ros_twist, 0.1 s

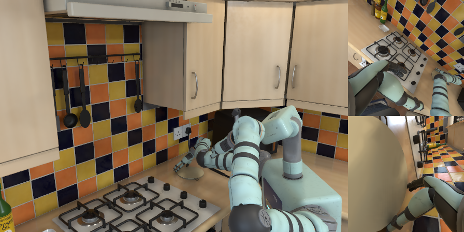R 390 -720 923, 38 -38 -85, 75 67 4, 81, tips 12 -11 103, 18 88 105, 4 89 105. L 282 -38 1324, -32 -86 -39, -83 6 55, 72, tips 13 2 105, 18 -82 105, 3 -83 105. Camera 505 944 1707, -4 -96 -26, -100 4 0

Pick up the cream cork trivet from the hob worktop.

right_twist: {linear: {x: -0.093, y: 0.167, z: -0.002}, angular: {x: 0.25, y: 0.21, z: -0.01}}
right_gripper: {position: 0.080}
right_thumb: {thumb_x: 0.000, thumb_y: 0.000, thumb_z: 0.000}
right_index: {index_x: 0.000, index_y: 0.000, index_z: 0.000}
right_middle: {middle_x: 0.000, middle_y: 0.000, middle_z: 0.000}
left_twist: {linear: {x: -0.028, y: -0.099, z: -0.169}, angular: {x: 0.08, y: 0.50, z: 0.08}}
left_gripper: {position: 0.063}
left_thumb: {thumb_x: 0.000, thumb_y: -0.049, thumb_z: 0.003}
left_index: {index_x: 0.000, index_y: 0.037, index_z: 0.010}
left_middle: {middle_x: 0.000, middle_y: 0.028, middle_z: 0.000}
